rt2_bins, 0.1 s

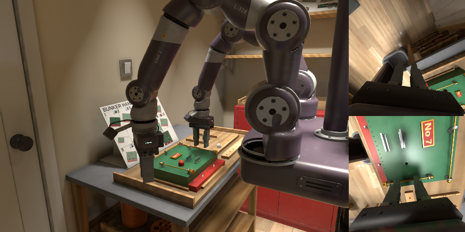R 418 -183 109, 0 1 -100, 100 1 0, 36. L 345 273 180, 0 0 -100, 76 -64 0, 22. Base. Camera -58 747 494, 53 -81 -24, -84 -54 -3

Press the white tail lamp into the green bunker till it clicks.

0 127 108 126 128 128 128 156 128 128 128 128 128 128 196 128 128 128
